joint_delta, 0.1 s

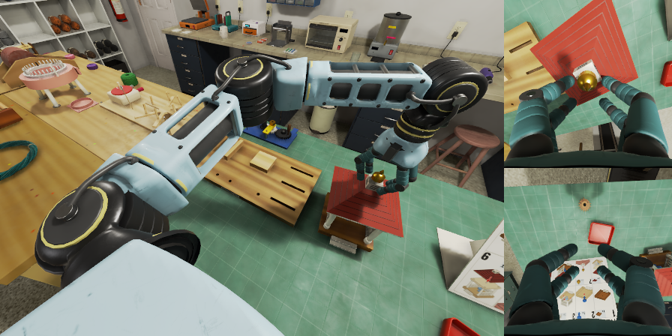R joints 146 79 -121 112 -72 109 114, 379 -369 320, 0 0 -100, -17 99 0, 26, tips 19 -22 131, 19 21 131, -19 22 131, -19 -21 131. L joints 102 16 -93 74 -80 94 -42, 521 38 235, 0 0 -100, -18 -98 0, 35, tips 19 26 131, 19 -26 131, -19 -25 131, -19 25 131. Torso joints 751. Base. Camera 111 53 590, 49 46 -74, 68 -73 0

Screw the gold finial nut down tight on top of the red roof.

R500500500500500500500499i500500500m500500500r500500500 L507479488480510489864501t500500500i500501500m500500500r500500500 B500500500
